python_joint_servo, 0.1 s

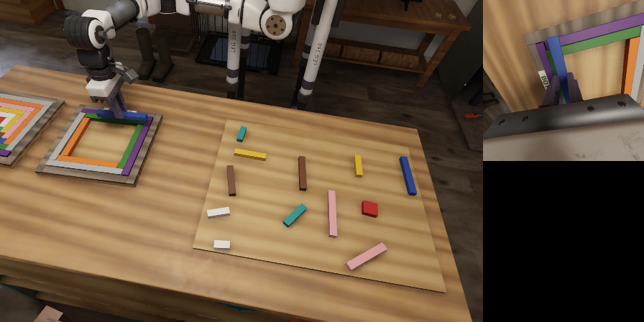R joints 96 91 -81 95 -84 99 -93, 588 -390 76, 0 7 -100, 100 5 0, 16. Torso joints 577. Base. Camera 1125 13 641, -61 -6 -79, -17 98 6
arm.servo_j([1.683, 1.591, -1.410, 1.656, -1.469, 1.733, -1.630])
arm.gripper.move(0.016)
torso.move(0.577)
base.move(0.000, 0.000, 0.000)

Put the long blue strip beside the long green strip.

arm.servo_j([1.664, 1.584, -1.429, 1.567, -1.498, 1.718, -1.722])
arm.gripper.move(0.009)
